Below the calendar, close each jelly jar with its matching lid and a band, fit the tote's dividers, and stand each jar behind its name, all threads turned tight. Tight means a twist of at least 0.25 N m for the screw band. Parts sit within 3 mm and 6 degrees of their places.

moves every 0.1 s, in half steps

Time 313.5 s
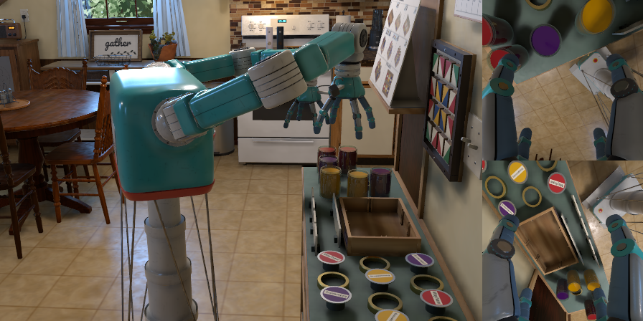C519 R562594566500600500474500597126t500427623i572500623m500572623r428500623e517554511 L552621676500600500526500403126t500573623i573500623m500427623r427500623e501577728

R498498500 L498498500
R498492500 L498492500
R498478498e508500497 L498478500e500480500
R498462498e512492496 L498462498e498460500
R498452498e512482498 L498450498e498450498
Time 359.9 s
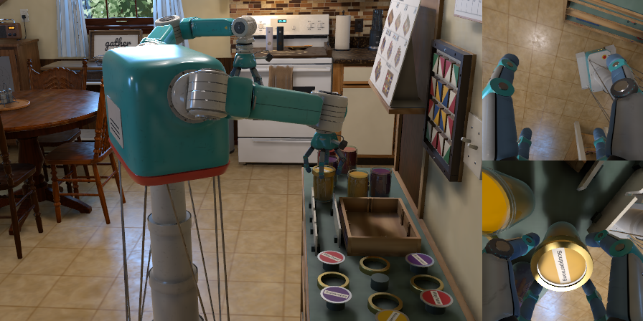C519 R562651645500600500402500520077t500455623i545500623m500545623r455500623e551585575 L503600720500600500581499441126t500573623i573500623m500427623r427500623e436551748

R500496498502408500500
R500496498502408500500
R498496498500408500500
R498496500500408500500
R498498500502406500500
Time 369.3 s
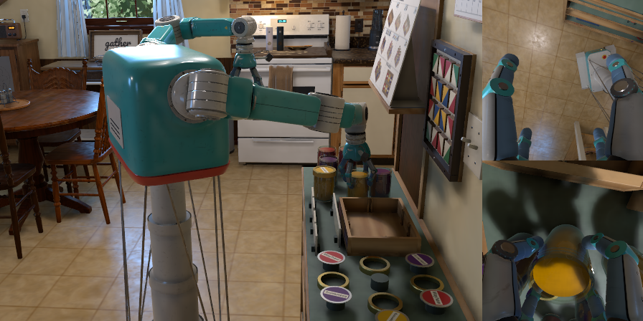C519 R588658639511599501424508565064t500461623i539500624m500539624r461500624e550587577 L503600720500600500581499441126t500573623i573500623m500427623r427500623e436551748

Rt500505500i495500500m500495500r505500500
Rt500500499i500500499m500494500r506500500
Rt500505499i492500498m500492498r508500498
Rt500515496i479500494m500480494r520500494
Rt500524492i467500487m500469487r531500487
Rt500525491i465500486m500467486r533500486
Rm500467486
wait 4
R498494500
hold
hold
R498476500
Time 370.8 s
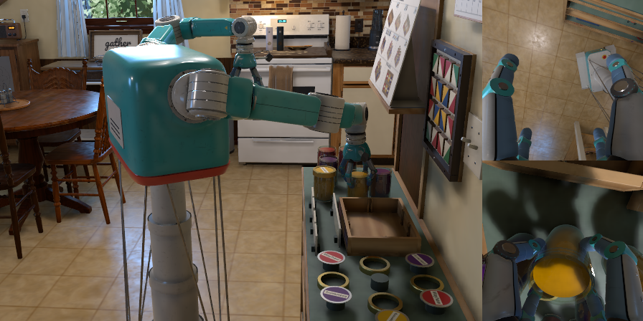C519 R588658639510599501424507565059t500464623i537500623m500536623r465500623e549587577 L503600720500600500581499441126t500573623i573500623m500427623r427500623e436551748

R498458498500502500500
R498446494500506500500
R494444488500512500500
R491466480500520502500
R489494474500528502500
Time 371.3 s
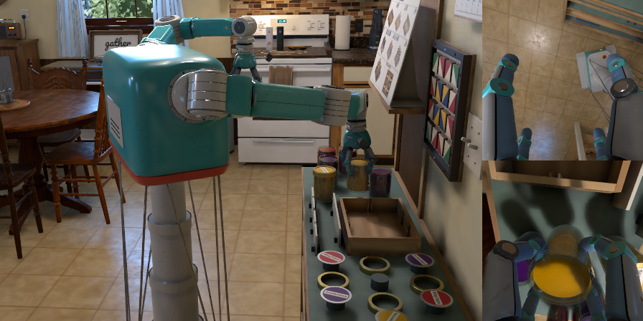C519 R588648637510600500431507572059t500464623i537500623m500536623r465500623e553582572 L503600720500600500581499441126t500573623i573500623m500427623r427500623e436551748

R487516466500538504500
R487524462500542504500
R487526470500536502500
R491520482500526502500
R494510492500514502500
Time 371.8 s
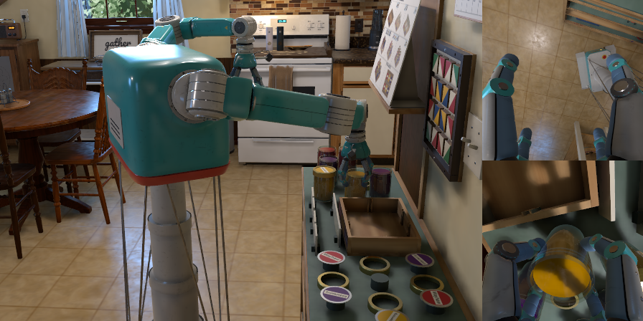C519 R585655630507600498457505590059t500464623i537500623m500536623r465500623e554586565 L503600720500600500581499441126t500573623i573500623m500427623r427500623e436551748

hold
R498494500
hold
hold
R498496500498500498500
R498500500498500496500
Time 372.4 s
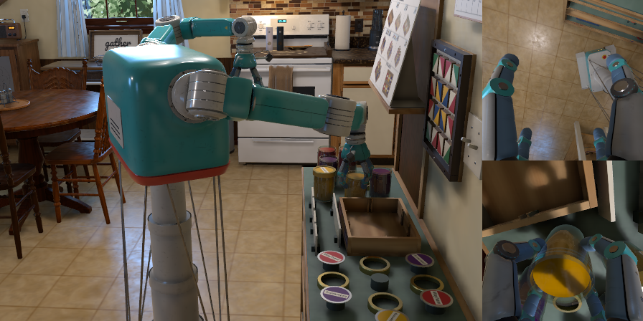C519 R585656630507600497459506591059t500464623i537500623m500536623r465500623e554586566 L503600720500600500581499441126t500573623i573500623m500427623r427500623e436551748

R498502498500500496500
R496504498500500498500
R498502498
R498502500
R498502500
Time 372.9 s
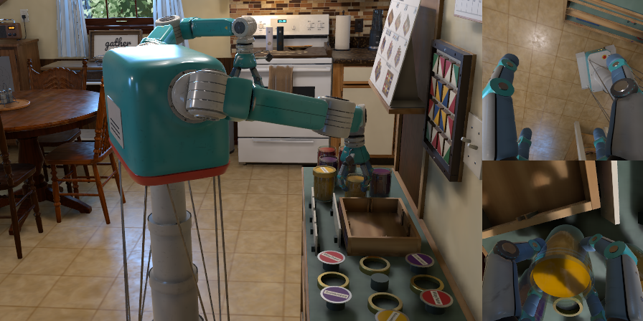C519 R585658629509600496459507591059t500464623i537500623m500536623r465500623e554587566 L503600720500600500581499441126t500573623i573500623m500427623r427500623e436551748

R498502500
R498502500i466499487m501467486r532499486
R498494500i466499487m501467486r532499486
Ri466499487m501467486r532499486
Ri466499487m501467486
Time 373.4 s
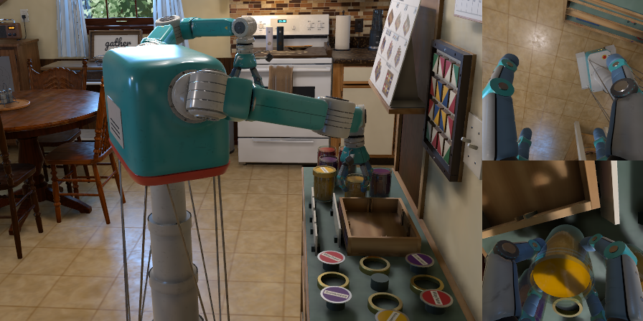C519 R585658629509600496459507591059t500464623i537500623m500536623r465500623e554587566 L503600720500600500581499441126t500573623i573500623m500427623r427500623e436551748

Ri466499487m501467486
Ri466499487m502467486
Ri466499487m502467486
R498498498t500518494i474499491m501474491r525499491
Rt500506499i491500498m500491498r509500498
Rt500499500i501500500m500501500r499500500
Rt500498500i502500500m500502500r498500500
Rt500497500i503500500m500503500r497500500
Rt500496500i504500500m500504500r496500500
Rt500489500i512500500m500513500r487500500
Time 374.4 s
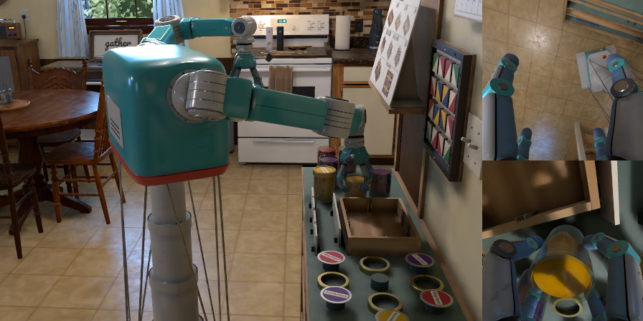C519 R585658629509600496459507591068t500459623i541500623m500540623r461500623e554587566 L503600720500600500581499441126t500573623i573500623m500427623r427500623e436551748

Ri510500500m500511500r489500500
R498496500t500493500i507500500m500508500
hold
R498494500
R498480500502500502500
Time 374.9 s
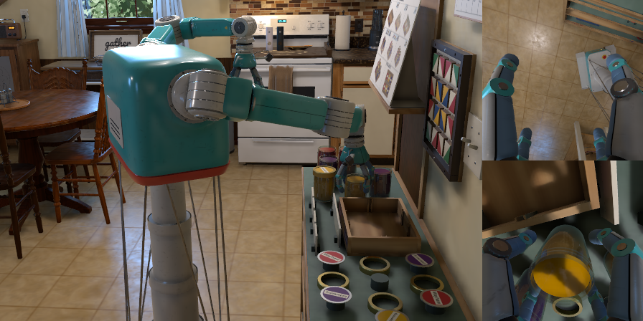C519 R585658629508600497459507591085t500451623i550500623m500549623r451500623e554587566 L503600720500600500581499441126t500573623i573500623m500427623r427500623e436551748

R500462498502500504500
R500448494502500506500
R498440486502500506500t500503500i497500500m500497500r503500500
R495444466t500505500i494500500m500494500r507500500
R494456438500498502500t500502500i497500500m500497500r502500500
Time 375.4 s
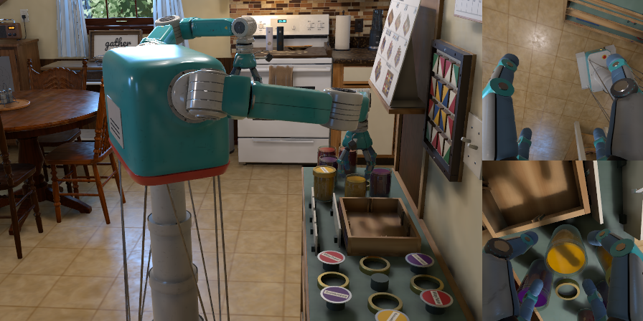C519 R584644624505600499459503591079t500454623i546500623m500546623r454500623e557581559 L503600720500600500581499441126t500573623i573500623m500427623r427500623e436551748

R491470408t500505500i494500500m500494500r506500500
R488482388500498502500t500499500i501500500m500501500r499500500
R488492378
R488502374500498502500r497500500
R488508374
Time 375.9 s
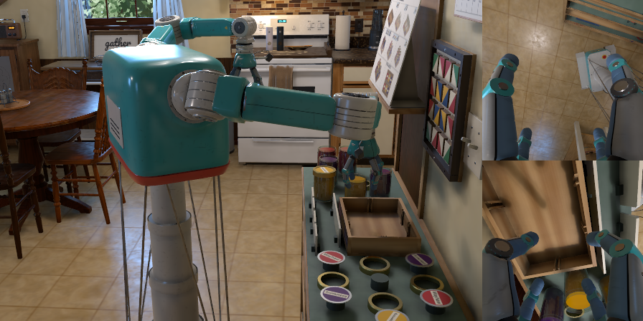C519 R582642593504600499457503590079t500453623i546500623m500546623r454500623e558577529 L503600720500600500581499441126t500573623i573500623m500427623r427500623e436551748

R488512374500498502500
R488512374500498502500
R488512374500498502500
R488512374500498502500
R488512374
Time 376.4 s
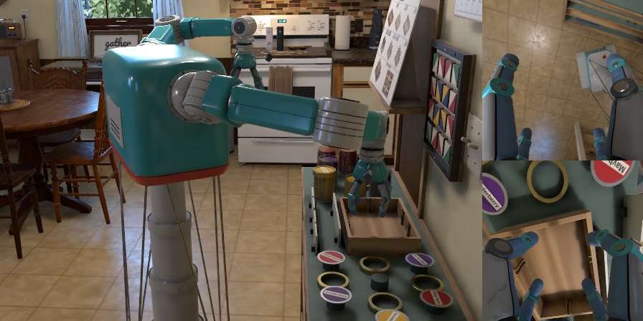C519 R579646558502600499455502589080t500453623i546500623m500546623r453500623e546573500 L503600720500600500581499441126t500573623i573500623m500427623r427500623e436551748

R488512374500498500500
R488512374
R488512376500498502500
R488512376
R490512374500498500500
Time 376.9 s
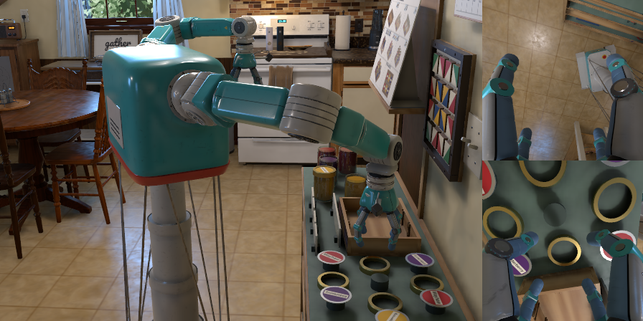C519 R575650524501600500454501589080t500453623i546500623m500546623r453500623e529564481 L503600720500600500581499441126t500573623i573500623m500427623r427500623e436551748

R490512374500498500500
R490514374
R490518376500498502500
R488520382
R491520390500498500500
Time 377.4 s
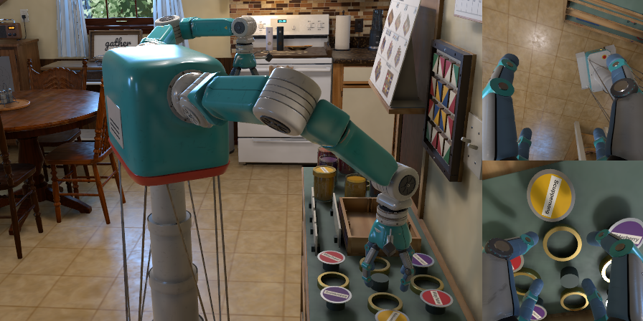C519 R573655490500600500452500588080t500453623i547500623m500546623r453500623e518557475 L503600720500600500581499441126t500573623i573500623m500427623r427500623e436551748

R491520406
R492518426500498500500
R494514448
R497512464
R497506482
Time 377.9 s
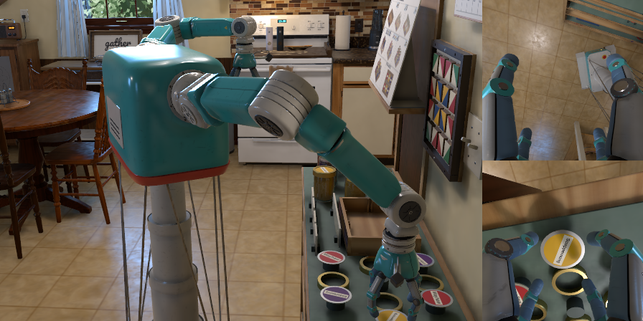C519 R571660474500600500451500587080t500453623i547500623m500546623r453500623e517558474 L503600720501600500581499441126t500573623i573500623m500427623r427500623e436551748

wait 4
R500498500
R500500500
hold
hold
hold
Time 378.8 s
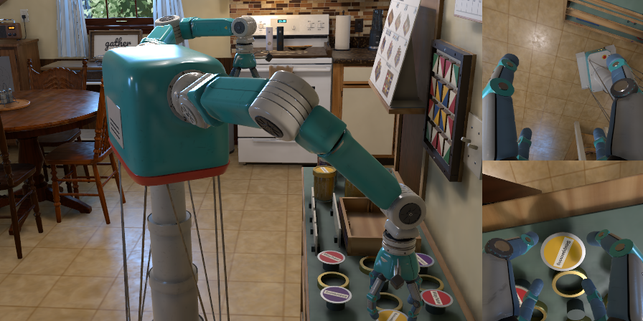C519 R571660474500600500451500587080t500453623i547500623m500546623r453500623e517558474 L503600720501600500581499441126t500573623i573500623m500427623r427500623e436551748

R498508502
R498520502t500503500i497500500m500497500r503500500
R500524500t500502500e514514506
R500522500t500503500
R500516502t500502500i497500500m500497500r503500500
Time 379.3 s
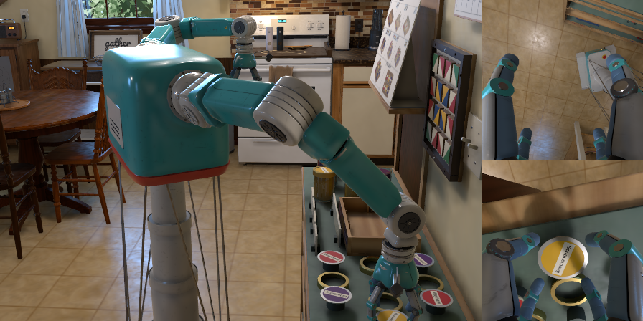C519 R571665475500600500451500587076t500455623i544500623m500544623r456500623e519561475 L503600720501600500581499441126t500573623i573500623m500427623r427500623e436551748

R498510498t500501500i499500500m500499500r501500500
R498504498
Rm500501500
hold
Rt500504500i496500500m500496500r504500500
Rt500505500i495500500m500495500r505500500
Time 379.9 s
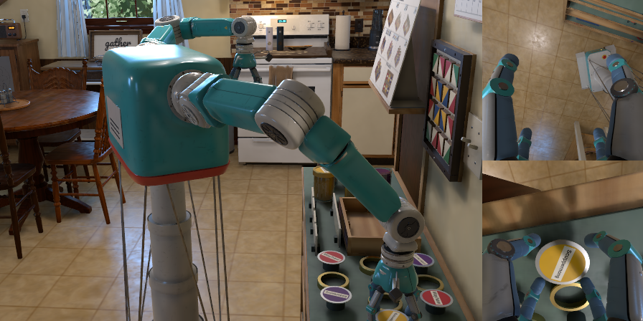C519 R571667475500600500451500587073t500457623i543500623m500543623r457500623e520562475 L503600720501600500581499441126t500573623i573500623m500427623r427500623e436551748

Rt500505500i495500500r505500500
Rt500505500i495500500m500495500r505500500
Rt500502500r503500500
hold
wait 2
R500484506500494500500
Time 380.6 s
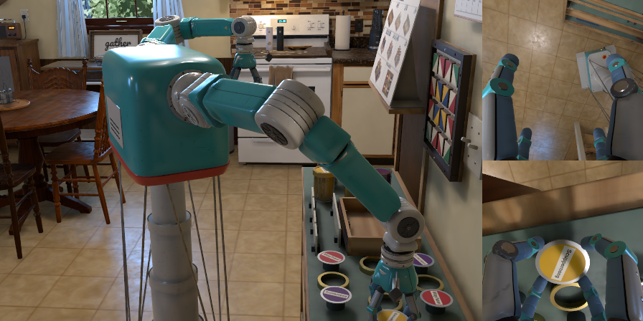C519 R571667475500600500451500587063t500462623i538500623m500538623r461500623e520562475 L503600720501600500581499441126t500573623i573500623m500427623r427500623e436551748

R503472516500488500500
R503466538500474500500
R506464558500460500500
R511464582500450500500
R515466602500444500500
